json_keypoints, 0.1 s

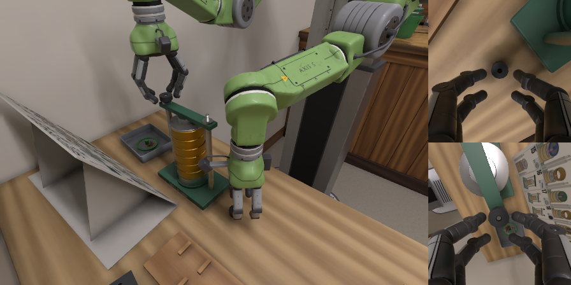R 595 -103 237, 0 0 -100, 98 -22 0, 36, tips 18 -27 147, 18 26 147, -18 22 146, -18 -22 146. L 573 143 42, 0 0 -100, -62 -78 0, 38, tips 19 27 147, 18 -27 147, -18 -27 146, -18 27 147. Camera 830 355 464, -51 -61 -60, -75 66 -3
{"right": {"points": [594.5, -102.8, 356.8, 567.5, -96.9, 236.7, 622.4, -109.3, 236.9], "thumb": [18.1, -26.7, 146.8], "index": [18.4, 25.5, 146.9], "middle": [-18.4, 21.5, 145.7], "ring": [-18.4, -22.0, 145.7]}, "left": {"points": [573.1, 142.5, 161.7, 555.0, 120.3, 41.6, 591.1, 165.3, 41.7], "thumb": [18.7, 26.9, 147.0], "index": [18.4, -26.8, 146.9], "middle": [-18.4, -27.1, 146.4], "ring": [-18.4, 26.8, 146.6]}}

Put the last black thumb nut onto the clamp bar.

{"right": {"points": [600.3, -102.9, 356.7, 573.1, -105.8, 236.6, 628.3, -100.2, 236.8], "thumb": [18.1, -25.3, 146.8], "index": [18.4, 25.6, 146.8], "middle": [-18.4, 24.1, 146.6], "ring": [-18.4, -24.3, 146.7]}, "left": {"points": [572.8, 142.3, 161.8, 554.6, 119.9, 41.7, 590.9, 165.3, 41.8], "thumb": [18.7, 27.1, 147.0], "index": [18.4, -27.0, 146.9], "middle": [-18.4, -26.4, 147.1], "ring": [-18.4, 27.2, 147.0]}}
